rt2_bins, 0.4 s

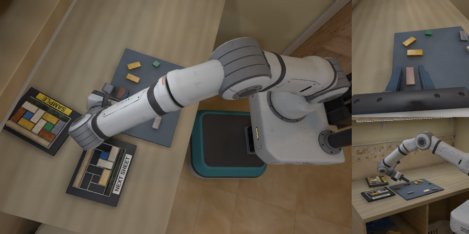R 660 2 51, -24 -77 -59, -96 30 1, 33. Camera 592 313 733, -16 -32 -94, -99 1 16

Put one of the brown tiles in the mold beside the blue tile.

0 128 126 116 128 127 127 178
